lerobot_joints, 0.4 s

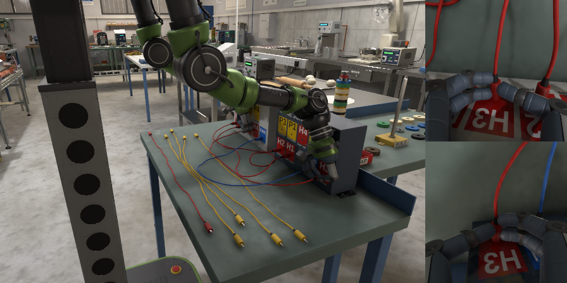R joints 1 6 70 -33 -69 -82, 519 -260 843, 12 15 -98, -9 99 14, 3, tips 0 -10 126, 12 10 130, -12 11 131. L joints -8 6 69 -34 -72 -75, 521 202 842, 14 -16 -98, 11 98 -14, 3, tips 0 9 126, 12 -11 131, -12 -11 131. Torso joints 819. Base. Camera -60 -850 1280, 35 86 -37, 92 -38 -1
{"right_j1.pos": 0.6, "right_j2.pos": 6.4, "right_j3.pos": 69.6, "right_j4.pos": -33.4, "right_j5.pos": -69.0, "right_j6.pos": -82.0, "right_grip.pos": 2, "right_thumb_x.pos": 0.0, "right_thumb_y.pos": -9.5, "right_thumb_z.pos": 126.1, "right_index_x.pos": 11.5, "right_index_y.pos": 10.0, "right_index_z.pos": 130.3, "right_middle_x.pos": -11.5, "right_middle_y.pos": 11.3, "right_middle_z.pos": 131.4, "left_j1.pos": -7.6, "left_j2.pos": 6.4, "left_j3.pos": 69.3, "left_j4.pos": -34.1, "left_j5.pos": -71.7, "left_j6.pos": -74.9, "left_grip.pos": 3, "left_thumb_x.pos": 0.0, "left_thumb_y.pos": 9.4, "left_thumb_z.pos": 125.9, "left_index_x.pos": 11.5, "left_index_y.pos": -10.9, "left_index_z.pos": 130.9, "left_middle_x.pos": -11.5, "left_middle_y.pos": -11.4, "left_middle_z.pos": 130.9, "t1.pos": 819.4, "forward.pos": 0.0, "left.pos": 0.0, "turn_left.pos": 0.0}

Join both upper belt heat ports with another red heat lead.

{"right_j1.pos": 0.5, "right_j2.pos": 6.4, "right_j3.pos": 69.3, "right_j4.pos": -33.5, "right_j5.pos": -68.9, "right_j6.pos": -81.9, "right_grip.pos": 20, "right_thumb_x.pos": 0.0, "right_thumb_y.pos": -23.0, "right_thumb_z.pos": 130.3, "right_index_x.pos": 11.5, "right_index_y.pos": 21.2, "right_index_z.pos": 130.5, "right_middle_x.pos": -11.5, "right_middle_y.pos": 21.3, "right_middle_z.pos": 130.2, "left_j1.pos": -7.7, "left_j2.pos": 6.5, "left_j3.pos": 69.1, "left_j4.pos": -34.1, "left_j5.pos": -71.7, "left_j6.pos": -74.8, "left_grip.pos": 21, "left_thumb_x.pos": 0.0, "left_thumb_y.pos": 23.2, "left_thumb_z.pos": 130.1, "left_index_x.pos": 11.5, "left_index_y.pos": -21.9, "left_index_z.pos": 131.0, "left_middle_x.pos": -11.5, "left_middle_y.pos": -20.9, "left_middle_z.pos": 131.0, "t1.pos": 819.5, "forward.pos": -0.4, "left.pos": 0.0, "turn_left.pos": 0.0}
